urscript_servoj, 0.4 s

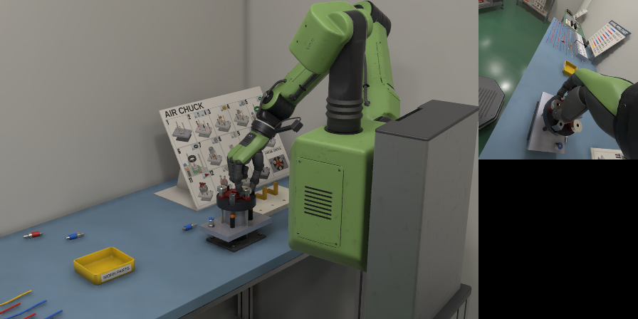R joints -29 137 119 27 87, 425 -221 148, -1 0 -100, 35 94 0, 9, tips 11 30 124, 18 64 126, 7 45 69, -10 42 61. Torso joints 647. Base. Camera -526 1095 778, 56 -76 -32, -80 -59 0
servoj([-0.5056, 2.3880, 2.0820, 0.4643, 1.5201])
rq_move(231)
set_thumb([0.011, 0.030, 0.124])
set_index([0.018, 0.064, 0.126])
set_middle([0.007, 0.045, 0.069])
set_ring([-0.010, 0.042, 0.061])
set_torso([0.647])
set_base([0.000, 0.000, 0.0000])

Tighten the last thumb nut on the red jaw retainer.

servoj([-0.5048, 2.3882, 2.0831, 0.4627, 1.5210])
rq_move(215)
set_thumb([0.014, 0.025, 0.124])
set_index([0.015, 0.069, 0.126])
set_base([0.000, 0.000, -0.0004])
